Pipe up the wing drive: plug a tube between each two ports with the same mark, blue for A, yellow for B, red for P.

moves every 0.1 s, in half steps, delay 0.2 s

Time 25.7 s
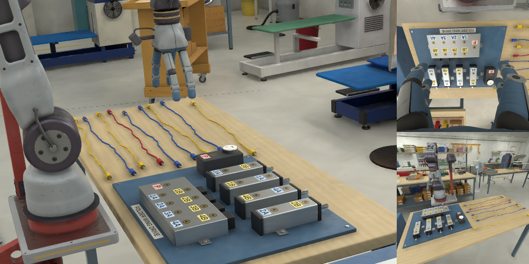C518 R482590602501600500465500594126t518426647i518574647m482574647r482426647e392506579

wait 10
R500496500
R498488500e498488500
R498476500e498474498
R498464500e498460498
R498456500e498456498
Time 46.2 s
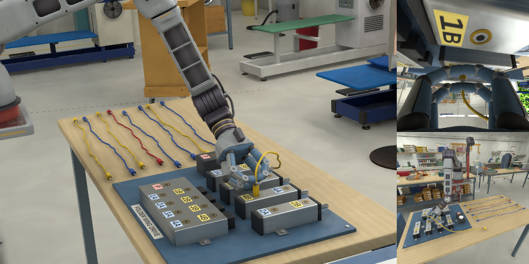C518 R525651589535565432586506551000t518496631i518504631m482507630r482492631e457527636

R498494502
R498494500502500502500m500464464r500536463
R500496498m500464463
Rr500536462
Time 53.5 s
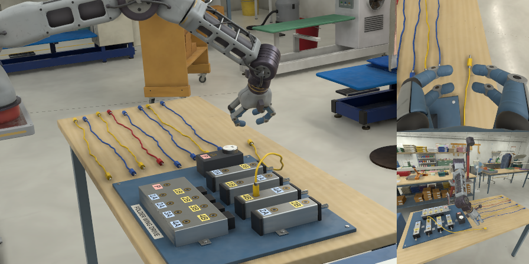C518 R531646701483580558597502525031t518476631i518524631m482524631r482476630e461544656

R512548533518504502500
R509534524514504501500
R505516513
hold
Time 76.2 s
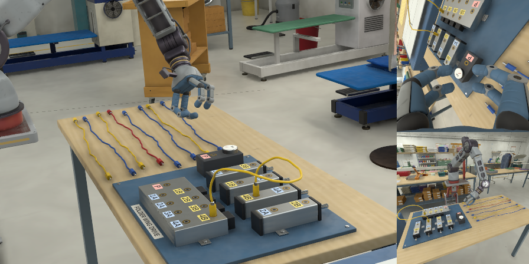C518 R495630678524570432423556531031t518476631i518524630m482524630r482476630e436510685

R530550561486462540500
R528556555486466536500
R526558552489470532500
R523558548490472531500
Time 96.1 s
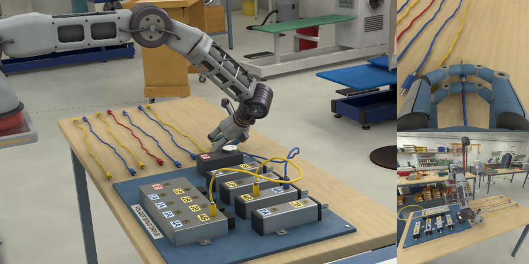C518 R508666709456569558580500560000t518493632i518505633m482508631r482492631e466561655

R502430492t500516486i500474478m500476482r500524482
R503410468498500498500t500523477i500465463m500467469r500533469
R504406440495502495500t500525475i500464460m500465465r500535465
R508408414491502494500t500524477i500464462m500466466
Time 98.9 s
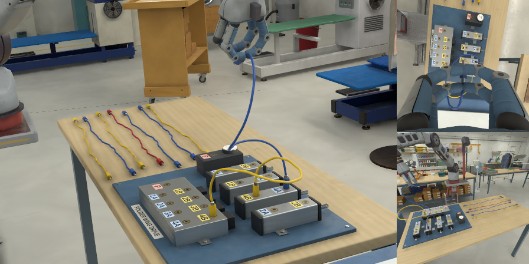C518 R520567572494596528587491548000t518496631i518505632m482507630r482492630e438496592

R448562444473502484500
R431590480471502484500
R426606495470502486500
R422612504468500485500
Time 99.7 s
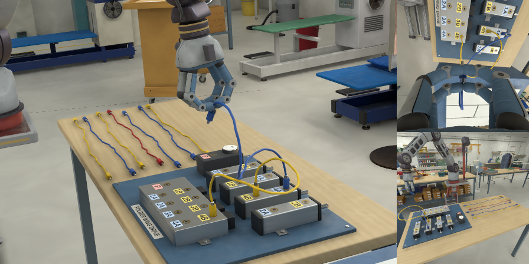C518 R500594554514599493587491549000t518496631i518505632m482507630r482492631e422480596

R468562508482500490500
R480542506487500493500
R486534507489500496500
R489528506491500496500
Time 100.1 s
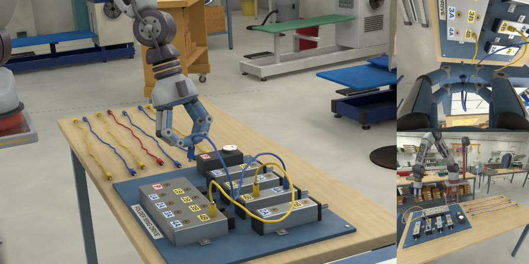C518 R489613555522594475586493550000t518496631i518505632m482507630r482492631e423480598

R491528504491500496500
R491526504491500496500
R493526507491500496500
R493528507489502496500
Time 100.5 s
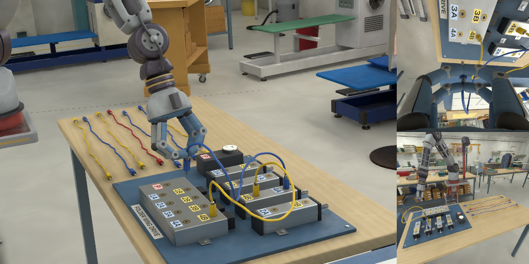C518 R487618556524592470586494551000t518496631i518505632m482507630r482492631e425481598

R494528507489502494500
R496530509489500494500
R496530509489500494500
R495540513485500493500
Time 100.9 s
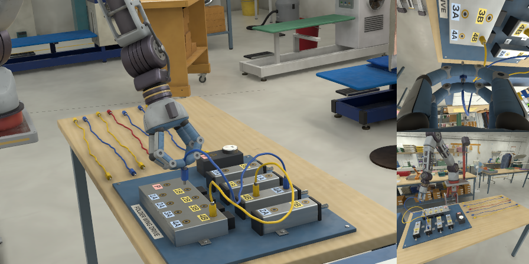C518 R485625558527589463586495551000t518496631i518505632m482507630r482492631e430485599

R492554517480500490500
R493566523476500489500
R495568525474500487500
R494558521478502487500
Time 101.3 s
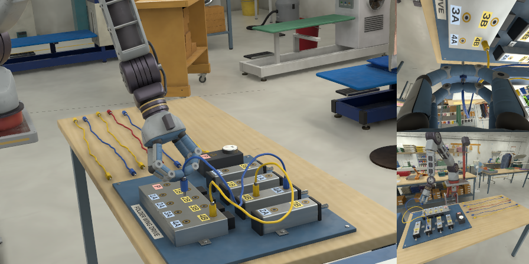C518 R484633560531583454586496551000t518496631i518505632m482507630r482492631e436490600

R495544515484502490500
R496526507489500496500
R497514504
R500504502498500500500
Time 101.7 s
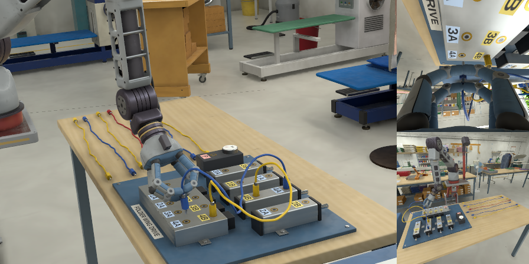C518 R483644564537573442586497551000t518496631i518505632m482507630r482492631e449504604

hold
R500500500
hold
hold
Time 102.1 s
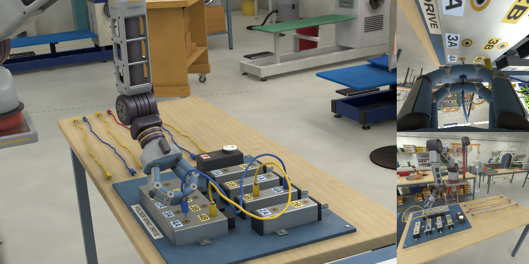C518 R483646565538571440586498551000t518496631i518505632m482507630r482492631e451507605

hold
hold
hold
hold
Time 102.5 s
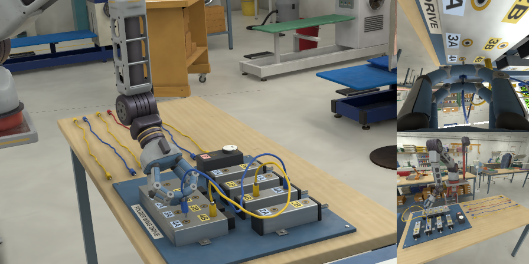C518 R483646564537571440586498551000t518496631i518505632m482507630r482492631e451507604

hold
hold
hold
hold
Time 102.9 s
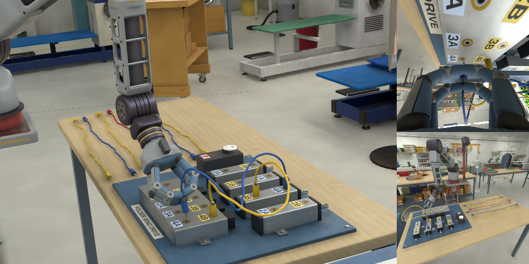C518 R483646564537571440586498551000t518496631i518505632m482507630r482492631e451507604

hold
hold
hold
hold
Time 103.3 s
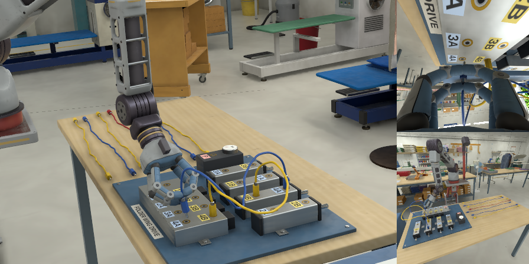C518 R483646564537571440586498551000t518496631i518505632m482507630r482492631e451507604

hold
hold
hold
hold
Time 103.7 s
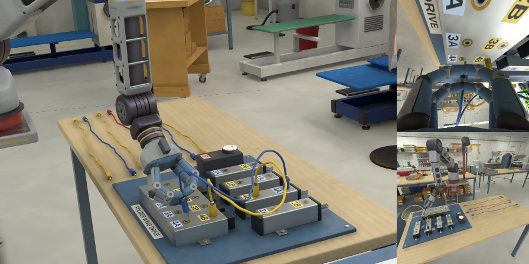C518 R483646564537571440586498551000t518496631i518505632m482507630r482492631e451507604

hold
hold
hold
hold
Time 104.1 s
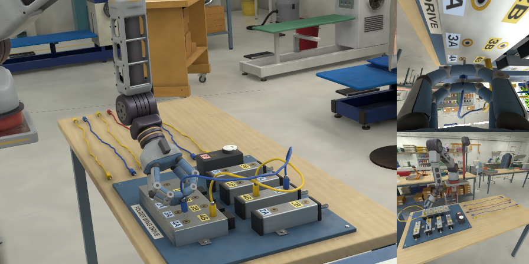C518 R483646564537571440586498551000t518496631i518505632m482507630r482492631e451507604

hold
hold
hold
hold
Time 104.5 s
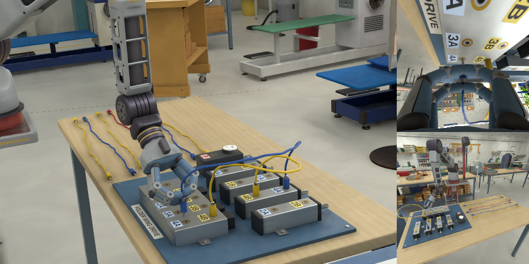C518 R483646564537571440586498551000t518496631i518505632m482507630r482492631e451507604

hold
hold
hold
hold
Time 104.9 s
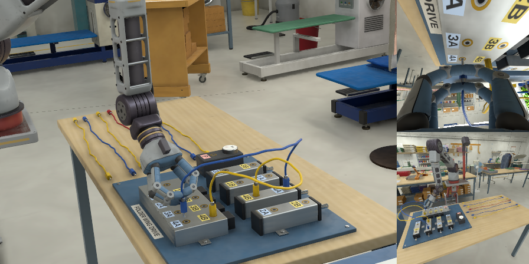C518 R483646564537571440586498551000t518496631i518505632m482507630r482492631e451507604

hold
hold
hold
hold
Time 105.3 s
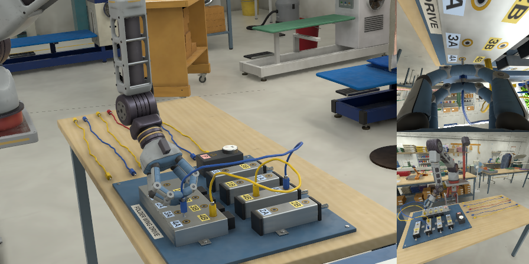C518 R483646564537571440586498551000t518496631i518505632m482507630r482492631e451507604

R503504495
R507510487
R507514487
R504512491
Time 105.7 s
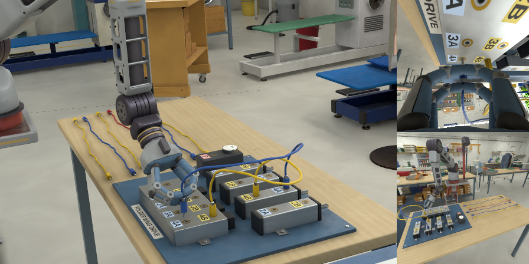C518 R483646564537571440586498551000t518496631i518505632m482507630r482492631e451507604

R503510496
R500508500
hold
R498504502
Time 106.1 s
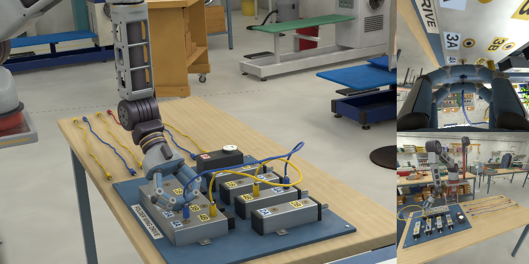C518 R484649562537571440586498551000t518496631i518505632m482507630r482492631e452510602

hold
hold
hold
hold
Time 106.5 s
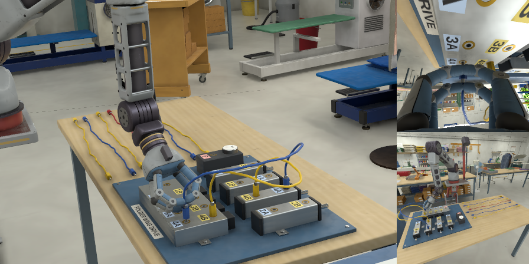C518 R484649562538571440586498551000t518496631i518505632m482507630r482492631e452510602

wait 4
R499506504491500496500
R496512507483500494500
R498520508487500495500
R498526502
R500530500
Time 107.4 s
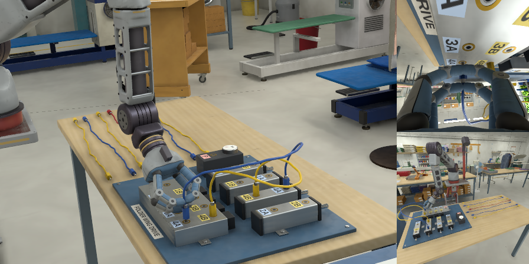C518 R484650563539567436586499551000t518496631i518505632m482507630r482492631e454513604

R500534500m500466467
R500526498m500466469r500535468
R501524496
R500512500r500535469
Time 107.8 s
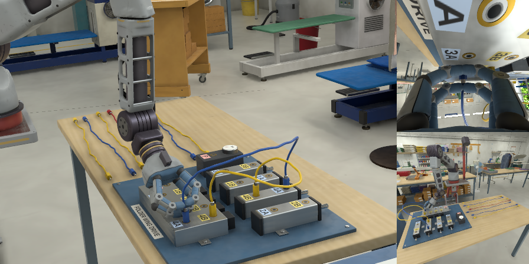C518 R484652563540564434586499551000t518496631i518505632m482507629r482492629e457518605

R497500504
R497496504m500466469r500535468
R500496500m500466467r500535466
R500496500
